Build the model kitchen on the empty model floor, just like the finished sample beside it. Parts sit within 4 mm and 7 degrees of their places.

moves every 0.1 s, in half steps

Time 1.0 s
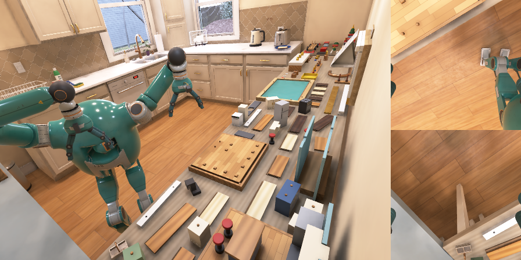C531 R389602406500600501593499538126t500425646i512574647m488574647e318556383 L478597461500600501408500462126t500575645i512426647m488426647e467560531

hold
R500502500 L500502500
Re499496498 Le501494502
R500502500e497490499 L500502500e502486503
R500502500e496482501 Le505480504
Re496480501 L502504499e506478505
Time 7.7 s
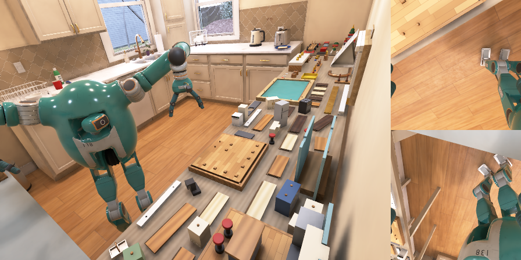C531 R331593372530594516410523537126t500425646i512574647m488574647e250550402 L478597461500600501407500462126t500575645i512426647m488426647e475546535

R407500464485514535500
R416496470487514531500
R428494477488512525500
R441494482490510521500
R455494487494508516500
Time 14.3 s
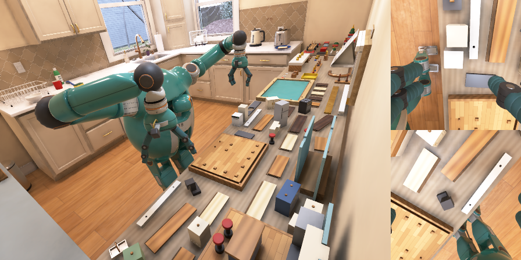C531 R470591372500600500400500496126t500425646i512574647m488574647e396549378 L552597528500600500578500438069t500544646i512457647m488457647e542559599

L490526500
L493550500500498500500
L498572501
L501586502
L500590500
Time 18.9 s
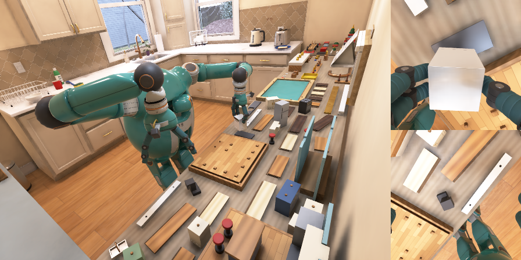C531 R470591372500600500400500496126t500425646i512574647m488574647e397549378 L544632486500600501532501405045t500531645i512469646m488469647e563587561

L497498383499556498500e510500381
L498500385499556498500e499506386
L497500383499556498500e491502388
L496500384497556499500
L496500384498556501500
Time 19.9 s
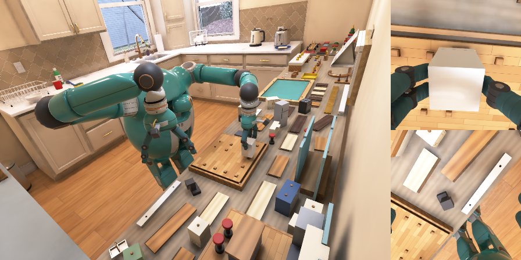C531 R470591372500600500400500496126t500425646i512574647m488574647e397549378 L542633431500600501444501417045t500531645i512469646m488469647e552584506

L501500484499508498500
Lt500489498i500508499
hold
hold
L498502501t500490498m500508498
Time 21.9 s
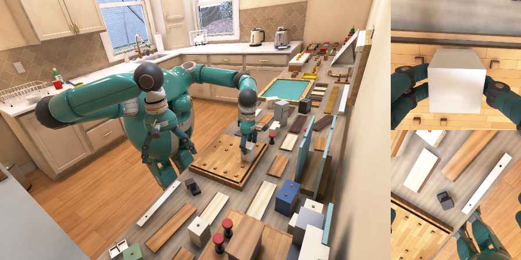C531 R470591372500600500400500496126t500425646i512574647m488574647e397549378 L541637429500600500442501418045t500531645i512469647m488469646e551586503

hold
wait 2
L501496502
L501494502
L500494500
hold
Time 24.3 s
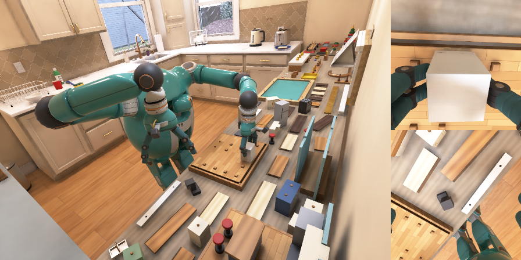C531 R470591372500600500400500496126t500425646i512574647m488574647e397549378 L541640429498600497442497419045t500531645i512469647m488469646e552588505

L499490498498500501500
hold
hold
hold
L501500502
L503500505
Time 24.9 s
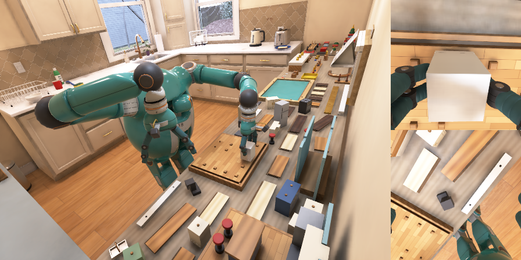C531 R470591372500600500400500496126t500425646i512574647m488574647e397549378 L541638429498600497442496419045t500531645i512469647m488469646e552588505

L506502505498500501500
L505506504
L504510502
L501512502
L500512500
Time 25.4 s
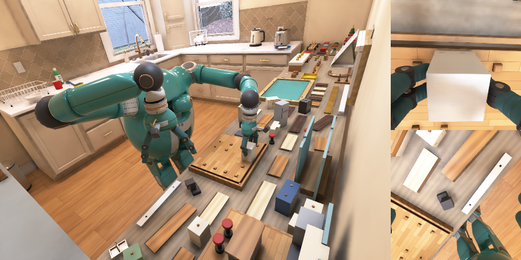C531 R470591372500600500400500496126t500425646i512574647m488574647e397549378 L542640430497600496442495419045t500531645i512469647m488469646e553589507

L500512500
L500512500
L500508500
hold
hold
L500500500
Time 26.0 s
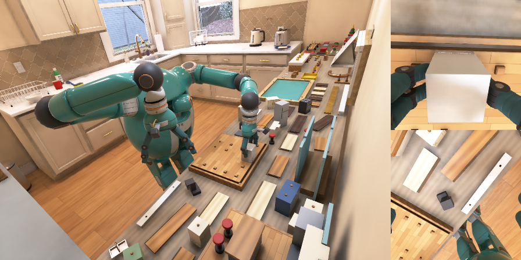C531 R470591372500600500400500496126t500425646i512574647m488574647e397549378 L542642430497600496442495419045t500531645i512469647m488469646e552590507

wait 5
Lm500507499
Lt500496499i500504499m500503500
Lt500501500i500499500m500499500
Lt500502500i500498500m500498500
Lt500503500i500497500m500497500
Lt500504500i500496500m500496500
Lt500506500i500494500m500494500
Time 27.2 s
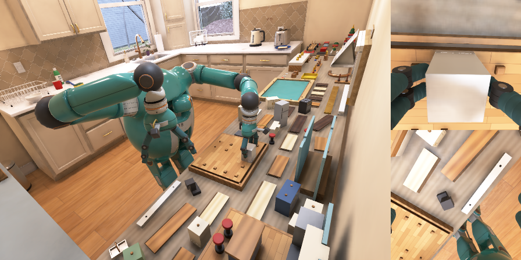C531 R470591372500600500400500496126t500425646i512574647m488574647e397549378 L542642430497600496442495419053t500535645i512465647m488465646e552590507

Li500496500m500496500
hold
hold
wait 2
L498488501
L498470501t500504500i500496500m500496500
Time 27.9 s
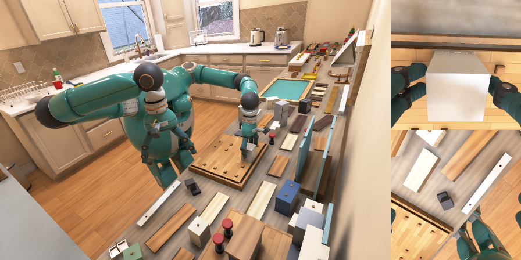C531 R470591372500600500400500496126t500425646i512574647m488574647e397549378 L542641430497600496442495419060t500539645i512462647m488462646e553589507

L503444505
L509426513500498500500
L518416534500496500500
L530420557501492502500
L546440580501490502500e533458577
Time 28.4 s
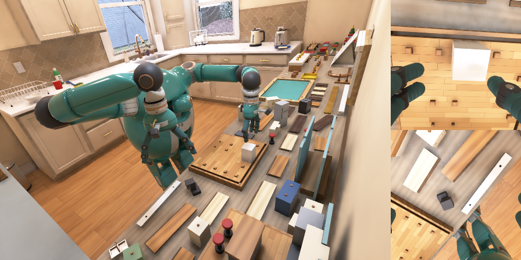C531 R470591372500600500400500496126t500425646i512574647m488574647e397549378 L546622437498600496445495417067t500543645i512458647m488459646e557579513

L554464596500488500500e534464595
L557484604502486499500
L558496606503486501500
L557502604504488502500
L557500604503488501500
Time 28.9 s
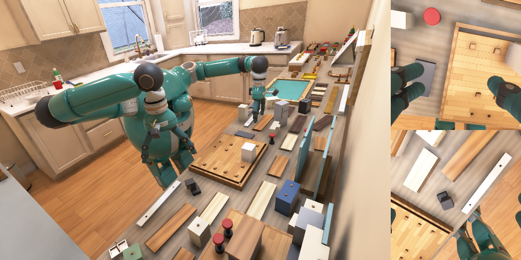C531 R470591372500600500400500496126t500425646i512574647m488574647e397549378 L561617465498600497455496411067t500543645i512458647m488459646e564575540

L558500606502486499500
L557500604502486499500
L557500604503486501500
L558500606501486502500
L558500606502486499500
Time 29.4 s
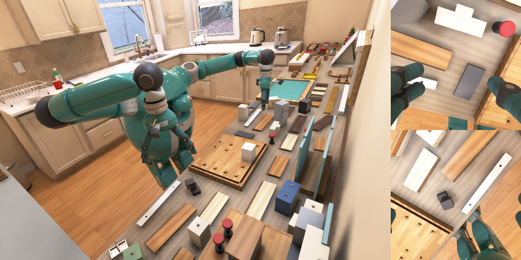C531 R470591372500600500400500496126t500425646i512574647m488574647e396549378 L577617494498600497467497406067t500543645i512458647m488459646e561573567

L559500607502488499500
L557500604503488501500
L557502604503486501500
L558504606502486499500
L559508607502486499500
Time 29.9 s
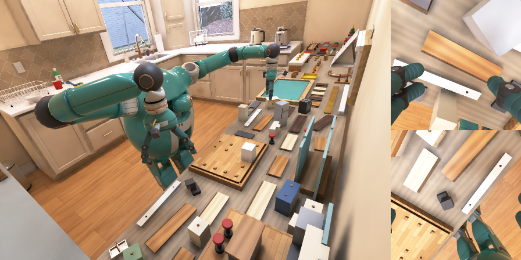C531 R470591372500600500400500496126t500425646i512574647m488574647e397549378 L594617523499600498479498402067t500543645i512458647m488458646e553569586

L557516604502486499500
L556524607502486499500
L555532605502488499500
L557538604502488499500
L552536593502488496500
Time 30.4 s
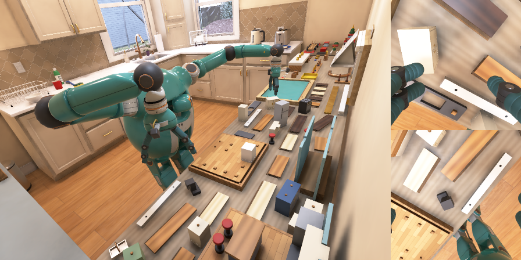C531 R470591372500600500400500496126t500425646i512574647m488574647e397549378 L610625552499600499492499400067t500543645i512458647m488458646e548568594

L543530580502488496500
L530520557502492499500
L518514534
L509506513502498499500
hold
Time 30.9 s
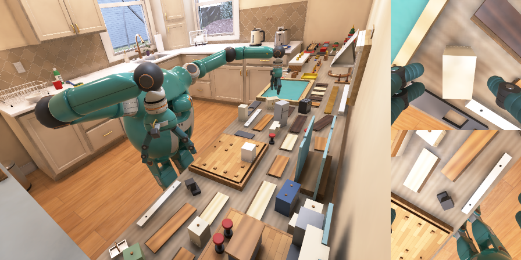C531 R470591372500600500400500496126t500425646i512574647m488574647e397549378 L617630565500600500498500400067t500543645i512458647m488458646e548570595

hold
hold
L492506498
L482516495
L475532495
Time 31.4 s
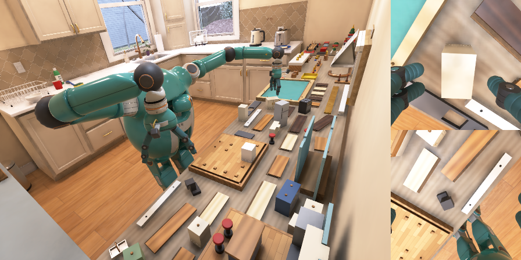C531 R470591372500600500400500496126t500425646i512574647m488574647e397549378 L615631565500600500498500400067t500543645i512458647m488458646e547570596

L475546495
L483554497
L494554499t500496500i500504500m500504500
L500540500t500495500i500505500m500505500
L500524500t500495500m500505500
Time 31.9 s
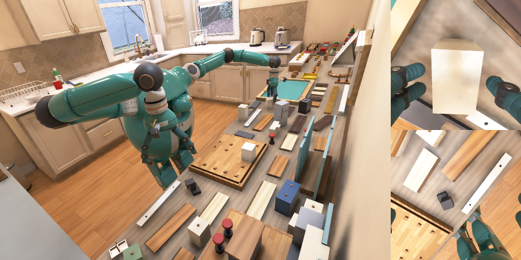C531 R470591372500600500400500496126t500425646i512574647m488574647e397549378 L612644564500600500498500400062t500540645i512461647m488461646e546572598

L500512500t500499500i500501500m500501500
Lt500494500i500505500m500504500
Lt500497500i500503500m500503500
Lt500495500i500504500m500504500
Li500503500m500503500
Lt500495500i500505500m500505500
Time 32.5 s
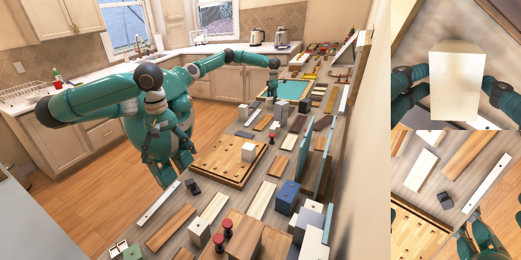C531 R470591372500600500400500496126t500425646i512574647m488574647e397549378 L612646564500600500498500400052t500535645i512466647m488466647e546573598

Lt500495500i500505500m500505500
Li500505500m500505500
Lt500493499i500505499m500505499
Lt500487497i500510498m500509498
Lt500484495i500512497m500511497
Lt500486496i500510498m500510498
Li500511498m500511498
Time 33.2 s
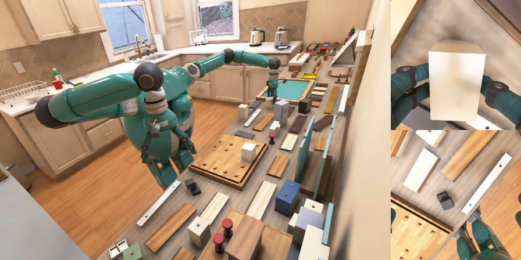C531 R470591372500600500400500496126t500425646i512574647m488574647e397549378 L612646564500600500498500400043t500530645i512470647m488470646e546573598

Lt500488497m500510498
Lt500489497i500510498
Lm500509498
L500496500t500490497i500509498
L498486497
L495472489
L485446471
L473426450t500488497i500510498
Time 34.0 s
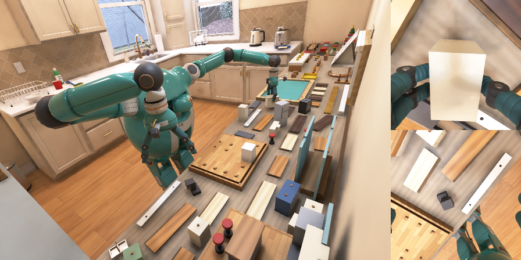C531 R470591372500600500400500496126t500425646i512574647m488574647e397549378 L610640561500600500498500400043t500530645i512470647m488470646e546570598

L461410425498502501500
L451408408m500510498
L449408397
L446412394e526490463
L445422395
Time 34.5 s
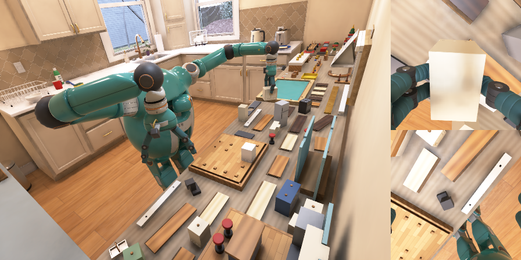C531 R470591372500600500400500496126t500425646i512574647m488574647e397549378 L597615536501600500498500400043t500530645i512470647m488470646e548566593

L445436395499504503500
L444460393499518503500
L445484395500530500500
L445496395500540500500e532506430
L445498395498546501500e527494426
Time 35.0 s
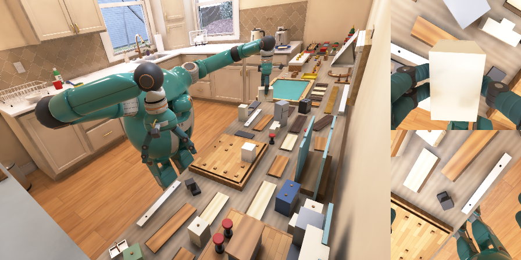C531 R470591372500600500400500496126t500425646i512574647m488574647e397549378 L582605508500600500477501403043t500530645i512470647m488470646e558567576

L444498393498550501500e523490421
L445502395498552501500e520488416
L445500395498552501500e516492411
L445498395498554501500e510488406
L446498396500556500500e504484403
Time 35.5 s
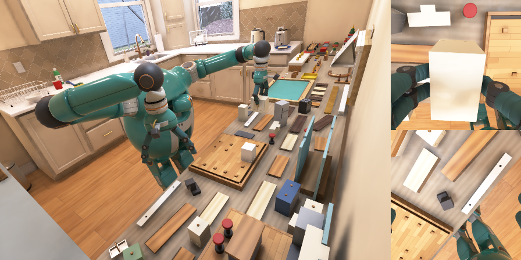C531 R470591372500600500400500496126t500425646i512574647m488574647e397549378 L566605479500600500433500425043t500530645i512470647m488470646e563565552

L446496396499558498500e497490400
L443500396498562501500e493500398
L443500396498564501500
L446500396499566498500
L445496395497572499500
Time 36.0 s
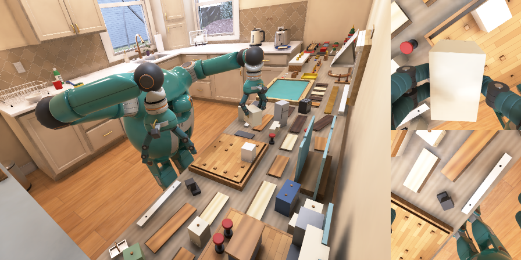C531 R470591372500600500400500496126t500425646i512574647m488574647e397549378 L550605450500600500403500476043t500530645i512470647m488470646e559563523

L443502396498578501500
L445506399499580498500
L450522406499580498500
L454542415497576499500
L461564430497554499500
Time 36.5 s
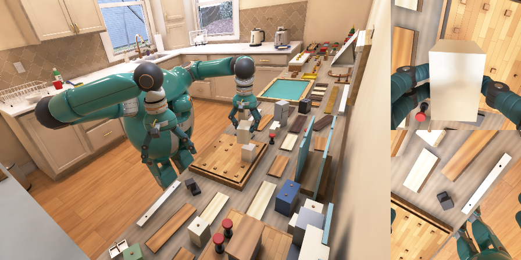C531 R470591372500600500400500496126t500425646i512574647m488574647e397549378 L536610424500600500412499547043t500530645i512470647m488470646e546566497

L470578446497528499500
L482582466498512501500
L490576482
L497552495
L500532500
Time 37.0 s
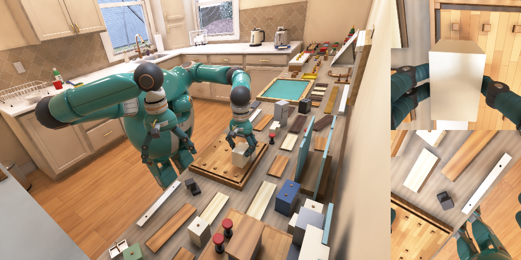C531 R470591372500600500400500496126t500425646i512574647m488574647e397549378 L531629415499600500419499559043t500530645i512470647m488470646e541576490

L500514500
hold
hold
hold
L501500502
L503504505
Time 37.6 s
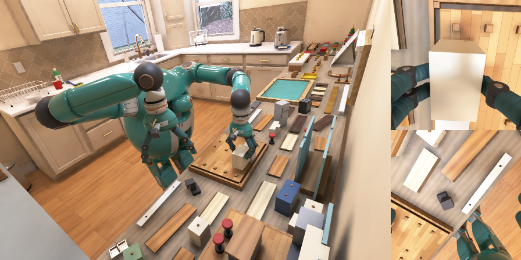C531 R470591372500600500400500496126t500425646i512574647m488574647e397549378 L531631416499600500419500558043t500530645i512470647m488470646e541577490

L505508504499498498500
L505508504
L505506504
L503506505502500499500
L503508505
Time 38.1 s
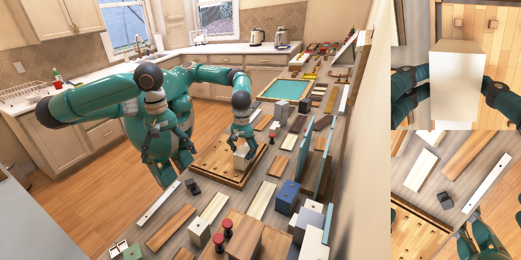C531 R470591372500600500400500496126t500425646i512574647m488574647e397549378 L532633417500600499418501558043t500530645i512470647m488470646e542578491

L503508505
L504508502
L501510502
L500512500
L500510500
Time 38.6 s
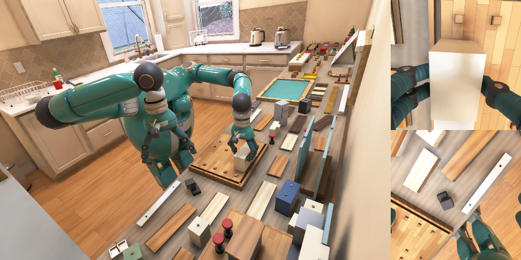C531 R470591372500600500400500496126t500425646i512574647m488574647e397549378 L533636417500600500418500558043t500530645i512470647m488470646e543579492

L500510500
L500512500
L500510500
L500504500
hold
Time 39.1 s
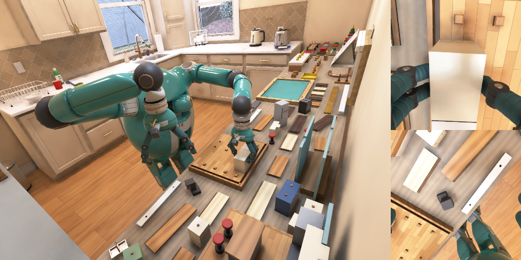C531 R470591372500600500400500496126t500425646i512574647m488574647e397549378 L532639417500600500418501558043t500530645i512470647m488470646e543581492

hold
Lt500492499i500506499m500506499
Lt500498500i500502500m500501500
Lt500501500i500499500m500499500
Lt500502500i500497500m500497500
Lt500503500i500496500m500496500
Lt500505500i500495500m500495500
Lt500506500i500495500m500495500
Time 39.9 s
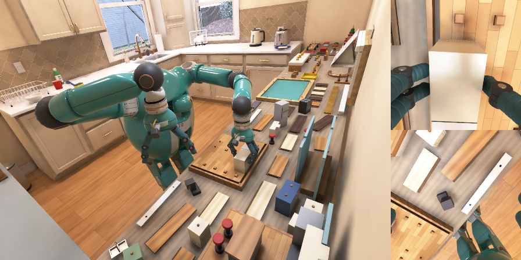C531 R470591372500600500400500496126t500425646i512574647m488574647e397549378 L533639417500600500418500558052t500535645i512465647m488465646e543581492

hold
hold
hold
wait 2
R492510488500496500500t500506500i500494500m500494500 L502486499
R484522472500492500500t500512500i500488500m500488500 L503468501
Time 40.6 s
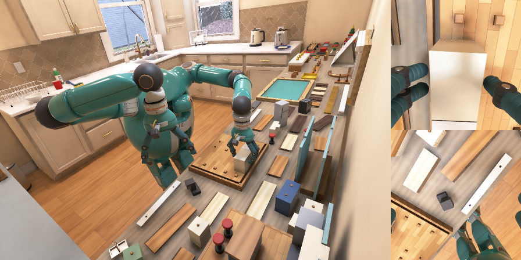C531 R469592371500600500400500495126t500426646i512573647m488573647e396550378 L533638417500600500418500558058t500538645i512463647m488463646e543580492

R469542448500488500500 L504440509
R457560427500482500500t500510499i500489499m500489499 L509420523
R445574409499476498500t500507500i500489500m500489500 L520408547
R437582398499472498500t500506500i500489500m500489500 L528404573
R436584393498472501500t500505500i500488500m500488500 L537404596
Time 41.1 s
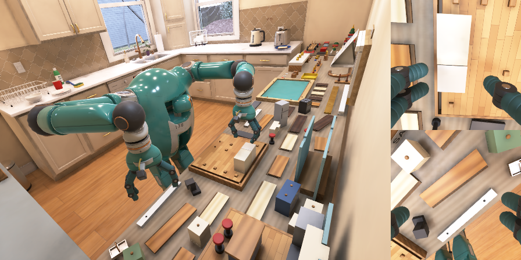C531 R458607353500600501402500479098t500441646i512556647m488556647e387555379 L536619425501600499418501558058t500538645i512463647m488463646e549569501

R437584395498472501500t500506500i500489500m500488500 L544404610e544438599
R443578406497474499500t500507500i500495500m500495500 L548406615e533422611
R451566417497478499500t500508500i500495500m500495500 L546412616e522426613
R465550442497484499500t500509500m500497500 L546438616e520458610
R481530465497490499500t500499500i500499500m500499500 L549462617e513472615
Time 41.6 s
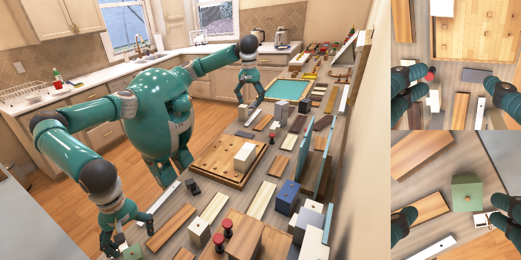C531 R442628327500600501410500456076t500451646i512544647m488544647e387560377 L550593458501600499418501558058t500538645i512463647m488463646e558553531

R494512485498494501500t500504500i500494500m500494500 L549482617e504478616
R499502496t500501500i500498500m500499500 L546492616e499490615
R500502500500500500500t500505500i500499500 L546502616e495504613
R500500500t500501500i500499500m500500499 L545502615e487508608
Rt500509499i500494499m500493499 L547498614e478504602
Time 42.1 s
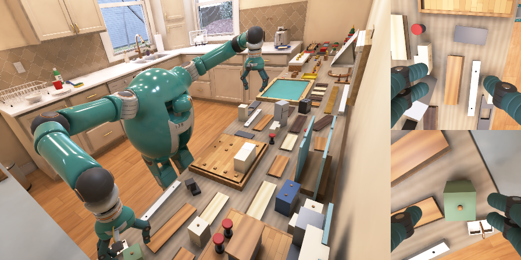C531 R441630325500600500411500454070t500455646i512541647m488541647e388560377 L563591490501600500418501558058t500538645i512463647m488463646e558551563

Rt500502500i500501500m500501500 L547498614
L542502607
Rt500498500 L534498588
Rm500502500 L526500562
L516500537
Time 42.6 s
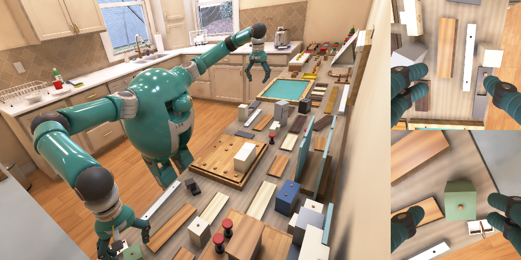C531 R441630325500600500411500454068t500457646i512542647m488542647e388560377 L573591515500600500418500558058t500538645i512463647m488463646e550552584

L509500516
L502500503
hold
hold
R495506506
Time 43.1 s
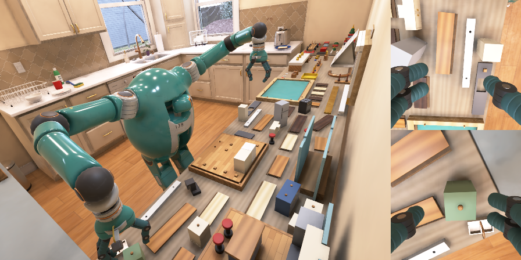C531 R441630325500600500411500454068t500457645i512542647m488542647e388560377 L574591518500600500418500558058t500538645i512463647m488463646e550553586

R487516513
R484534516500502500500
R484548516
R492554510
R498554504t500504500i500496500m500496500
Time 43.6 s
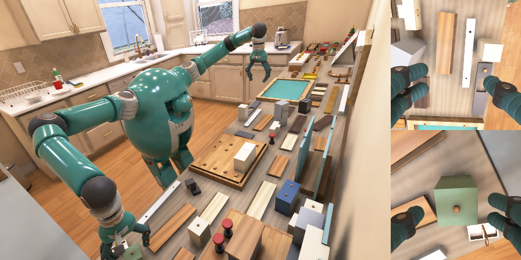C531 R438641328500600500411500455068t500457645i512542647m488542647e384561378 L574591518500600500418500558058t500538645i512463647m488463646e550553585

R500540500t500505500i500495500m500495500
R499524498t500505500m500495500
R499510498t500505500i500495500m500495500
Rt500505500i500496500m500496500
Rt500502500
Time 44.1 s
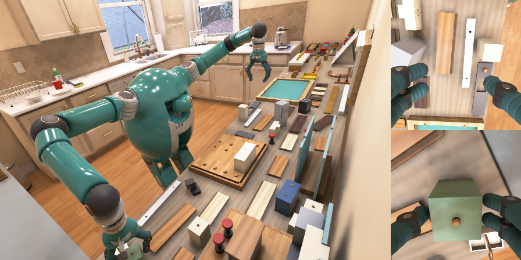C531 R438646328500600500411500455054t500464646i512535647m488535647e386563377 L574591518500600500418500558058t500538645i512463647m488463646e550553586

Rt500505499i500496499m500496499
Rt500503500i500497500m500497500
Rt500505500i500495500m500495500
Rt500504500i500496500
Rt500501500i500499500m500499500
Rt500509498i500494499m500494499
Rt500517495i500488497m500488497
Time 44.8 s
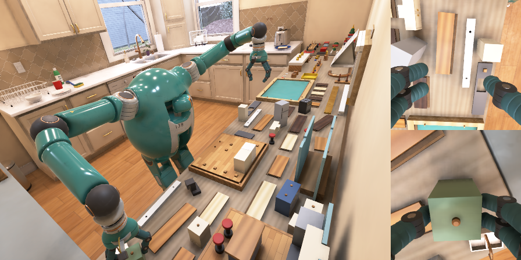C531 R438646328500600500411500455045t500469645i512531647m488531646e386563377 L574591518500600500418500558058t500538645i512463647m488463646e550553585

Rt500519495i500486497m500486497
Ri500485497m500485497
Rt500516496i500486497m500486497
Rt500514496i500487497m500487497
Ri500488498m500489498
Rt500513497i500489498m500490498
R501498502t500512497i500490498
R501488502
R502474503t500511497m500491498
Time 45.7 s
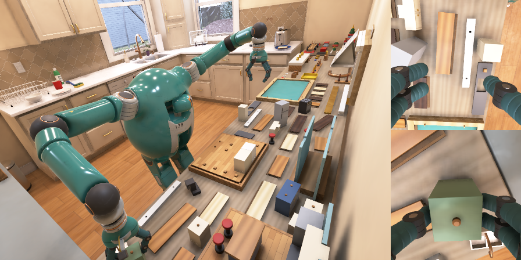C531 R438644328500600500411500455043t500470645i512530647m488530646e385563377 L574591517500600500418500558058t500538645i512463647m488463646e550553585

R512450511500504500500
R526430523500510500500
R547428543500518500500
R564436558500524500500e514480500 Le502500499
R578456568503528501500
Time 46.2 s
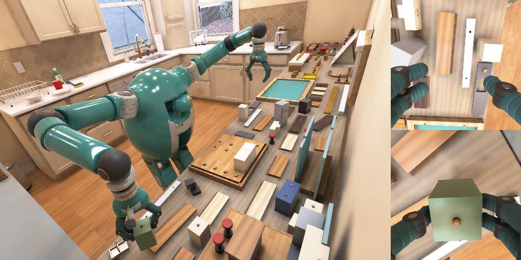C531 R450627339500600499405500469043t500470645i512530647m488530646e385558378 L574591518500600500418500558058t500538645i512463647m488463646e550553585

R584476573503530501500
R587494576500530500500
R587498576500532500500
R587500576502532499500
R585500575502532499500
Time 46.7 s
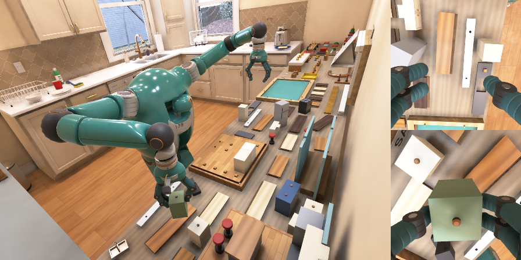C531 R473626360500600500400500497043t500470645i512530647m488530646e398558374 L574591518500600500418500558058t500538645i512463647m488463646e550553585

R585500575502532499500e574498491
R587500576502532499500e579494494
R587500576500532500500
R585502575500532500500
R587498574502532499500
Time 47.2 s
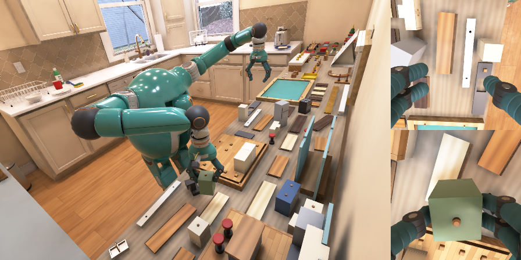C531 R497626380500600500404500527043t500470645i512530647m488530646e420558373 L574591517500600500418500558058t500538645i512463647m488463646e550553585

R587500576502532499500
R587506576502532499500
R585512575500530500500e595502529
R574524566500528500500e585506532
R562534555499524498500
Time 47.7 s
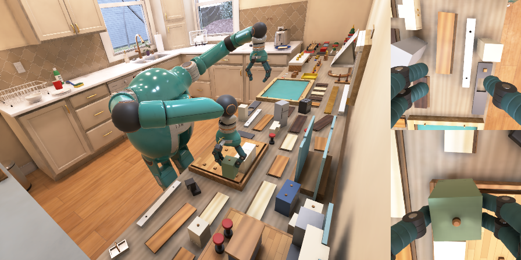C531 R519630400500600500415500553043t500470645i512530647m488530646e446560379 L574591518500600500418500558058t500538645i512463647m488463646e550552586

R542532537502516499500
R525520522502508499500
R511508509
R502502503499502498500
R500500500
